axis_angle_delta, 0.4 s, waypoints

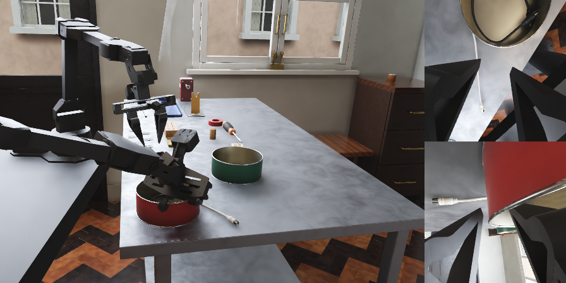R 486 20 51, 42 59 -69, -85 52 -7, 30. L 372 138 149, 16 -13 -98, -92 -39 -10, 36. Camera 490 -732 447, 4 95 -32, 100 -3 4

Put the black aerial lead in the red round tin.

right position: -1.0 -1.0 1.3; rotation: -0.78 0.45 0.44 0.7
left position: -2.0 2.8 2.8; rotation: -0.54 -0.81 -0.21 7.0
